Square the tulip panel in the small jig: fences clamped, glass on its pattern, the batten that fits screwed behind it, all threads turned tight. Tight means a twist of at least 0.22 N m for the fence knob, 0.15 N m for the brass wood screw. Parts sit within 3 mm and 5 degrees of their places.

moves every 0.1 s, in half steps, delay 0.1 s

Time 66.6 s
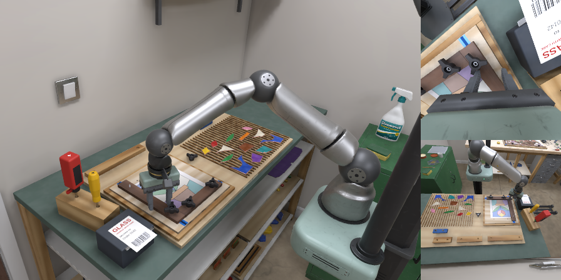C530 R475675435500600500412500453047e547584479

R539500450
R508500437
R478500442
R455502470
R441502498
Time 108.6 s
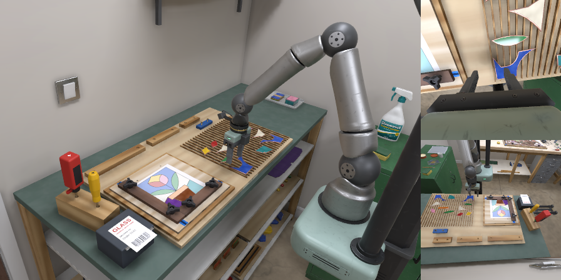C530 R538671504500600500556500583058e596547483

R579502589500416498500
R579504589500418498500
R579502591500418500500
R579502589502416500500
R579504587502418500500e571522543
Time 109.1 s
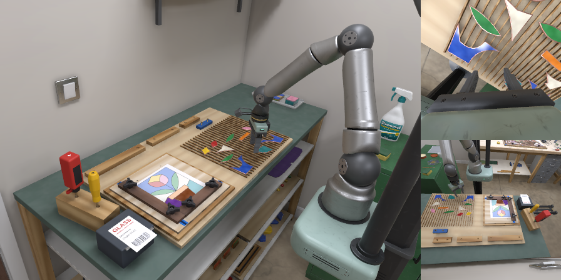C530 R562671532500600500471500596058e616550496

R572506581500424500500
R557522563500442500500
R532536535500464500500
R512526515502484500500
hold
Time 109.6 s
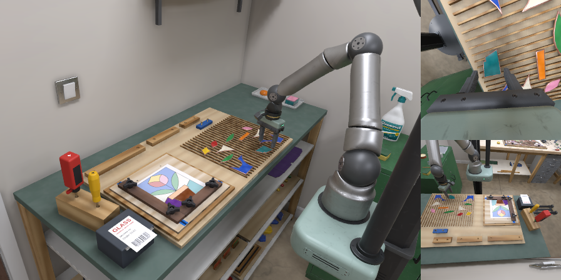C530 R575677546500600500432500573058e628556505

hold
R500500500
R500502502
R498514500
R496526500
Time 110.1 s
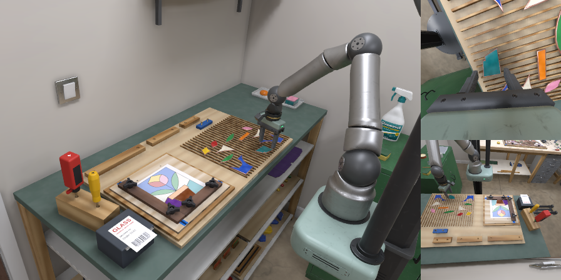C530 R575677546500600501432499573058e628556506

R496530500
R498526500
R500516500
R500506500
hold
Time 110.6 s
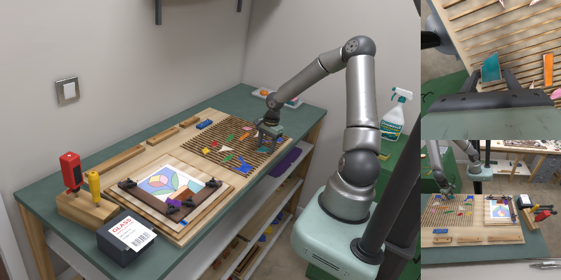C530 R574684546500600500432500573058e626560509

hold
R500500500500500500460
R500500500500500500460
R500500500500500500460
R500500500500500500490
R500500500500500500490
R500500500500500500490
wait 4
R498466498
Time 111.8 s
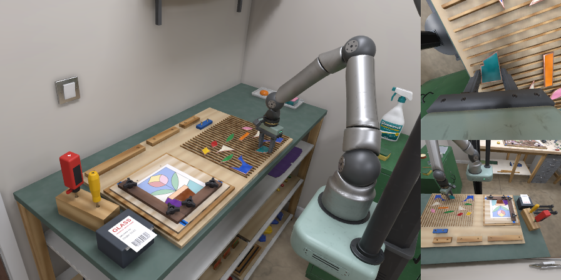C530 R574684546500600500432500573047e626560510

R491434489500506500500
R462440458500522500500
R431462429498540500500
R415480412498550498500
R412492406500552500500
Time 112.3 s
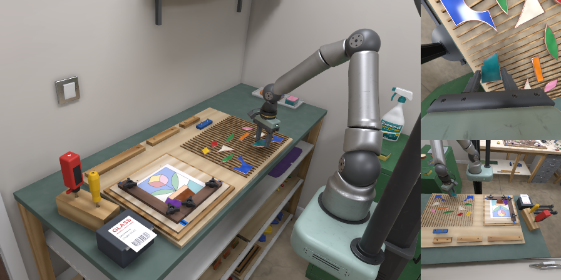C530 R564671535500600500450500586047e617551497

R410498406500552500500e437490468
R410498406498554500500e439494472
R412496406500554500500e437496470
R410496406500554500500
R410496406500554502500
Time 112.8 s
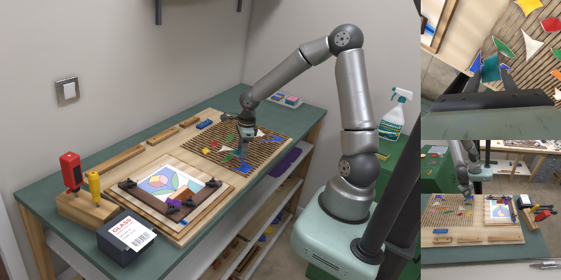C530 R541670511501600500493500600047e603549490

R412498406500554502500
R412496406500554500500
R410498406498554500500
R410500406500554502500
R419506414500550502500
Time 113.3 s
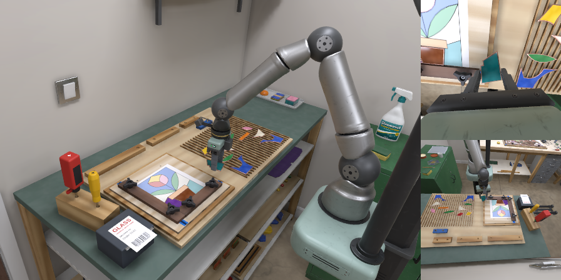C530 R516670485501600500544500590047e584551480

R446528441500532500500
R475548474500516500500
R491536493
hold
hold
